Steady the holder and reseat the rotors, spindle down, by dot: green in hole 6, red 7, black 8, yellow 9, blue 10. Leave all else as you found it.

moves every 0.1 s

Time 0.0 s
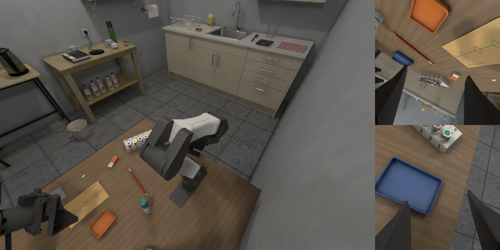C545 R490636363444571542519462590075 L406636286543571556410528533075

hold
R498498501501496498500 L500498504500499499500
R495495503504490496500 L501494509499497498500
R492492504506482492500 L502490517499495496500
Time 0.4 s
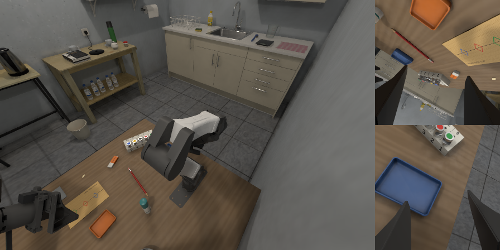C545 R489635364443571540514460591075 L406636287543570557410529532075

R490491506509476489500 L502487523498493495500
R488492506510472488500 L502487527498491494500
R488493507511470488500 L502487529498490493500
R488493507511470488500 L503489530498490493500
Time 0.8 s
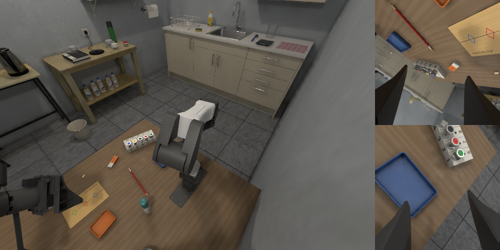C545 R484632366441575530479450584075 L407631296543568559410537522075

R488494507512469489500 L502490532498490493500
R488495506512469490500 L502492532498490492500
R488496506512469490500 L502492532498490492500
R489497507512470491500 L502493532498491492500
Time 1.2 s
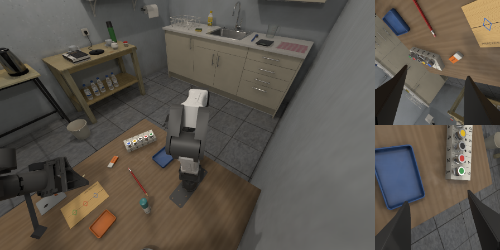C545 R479629369442580517439444556075 L408627309542566563412548509075

R489498507512469491460 L502494533498491492460
R489498506512469492500 L503496533498490492460
R488499506512469492500 L503497533498490491460
R488500506511469493500 L502498533499491491460
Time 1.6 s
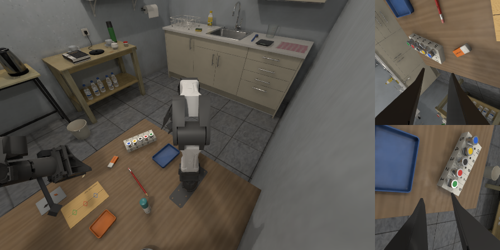C545 R474629372445583508419445518035 L409626321541563566418557497022

R489500506511469494500 L502500533499491491467
R489501506511469494500 L502501533498491491500
R489502506511469494500 L502502532498491491500
R489503507511468495500 L502504532498491491500
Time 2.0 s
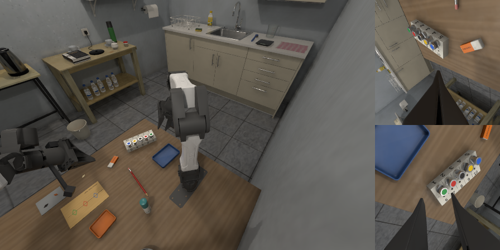C545 R470629374450587499416451477035 L410626332541559569426566487000

R489503507512468496500 L502505532499491490500
R489504507512468496500 L502507533499491490500
R489505506511468496500 L503508532498492490500
R489506507511468496500 L503509532498492490500
